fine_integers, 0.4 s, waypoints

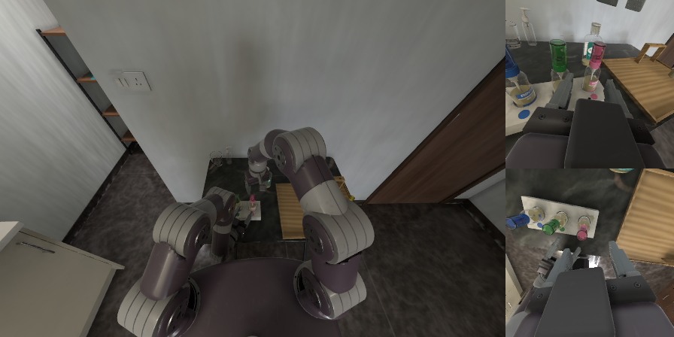R 464 -70 236, 1 0 -100, 27 -96 0, 70. L 410 -6 118, 85 -50 -19, -51 -86 0, 60. Base. Head -6 49. Camera 20 -8 888, 66 -7 -75, -10 -100 0
46358,-7041,23592,-31108,-4325,-214,7041,41043,-613,11849,21198,-5777,17469,5962,0,0,0,-994,8503

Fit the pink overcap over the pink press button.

44623,-14643,25298,-31399,-1472,-116,7041,40384,4627,17238,21142,-5805,17602,5962,18,11,7,-902,8480
